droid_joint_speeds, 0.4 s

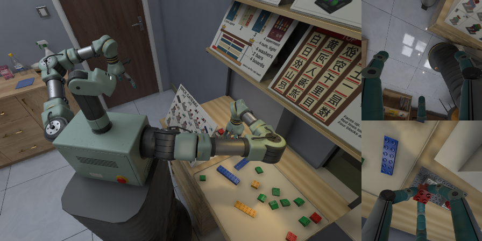R joints 46 81 -58 109 -130 98 139, 373 -473 81, 0 0 -100, 78 62 0, 27, tips 0 -18 144, 21 10 146, -20 10 146. L joints 112 37 -93 99 -112 120 -69, 483 180 336, 0 0 -100, 0 -100 0, 142, tips 0 82 147, 71 -41 147, -71 -41 147. Torso joints 368. Base. Camera -359 -390 944, 69 20 -70, 20 -98 -8

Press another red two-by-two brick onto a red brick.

[0.41, -0.53, -0.21, -0.37, -0.27, 0.33, -0.02, 0.92, 0.000, 0.000, 0.000, 0.000, 0.000, 0.000, 0.000, 0.000, 0.000, 0.00, 0.00, 0.00, 0.01, 0.00, 0.00, 0.01, 0.00, 0.000, 0.000, 0.000, 0.000, 0.000, 0.000, 0.000, 0.000, 0.000, -0.001, 0.000, 0.000, 0.000]
